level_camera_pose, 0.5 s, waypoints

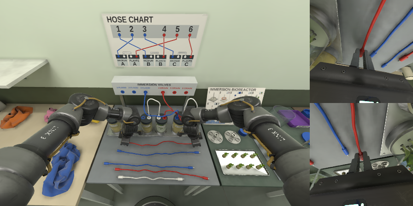R 282 741 358, 38 92 2, -1 -1 100, 12. L -213 743 366, -35 93 2, -1 1 -100, 12. Base. Head 0 45. Camera 783, 0 71 71, 100 0 0
R570685339538592502499499600012 L447686342465593502499501400012 B500500500 E500500

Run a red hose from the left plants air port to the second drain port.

R555648336519594527454485587000 L452659336506598521528518406000
